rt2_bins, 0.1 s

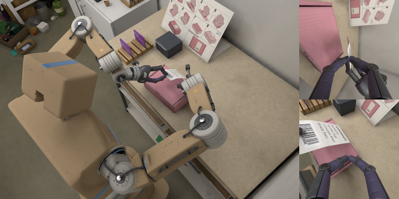R 531 -99 986, 37 44 -82, 77 -64 0, 0, tips 0 -9 145, 0 5 146. L 478 -6 1037, 78 -36 -52, 52 -10 85, 0, tips 0 7 145, 0 -4 146. Base. Camera -7 -536 1968, 31 44 -84, 71 -70 -11

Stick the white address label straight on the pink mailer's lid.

0 128 128 128 128 128 128 255 128 128 128 128 128 128 128 128 128 128 128 128 255 128 128 128 128 128 128 128 125 129
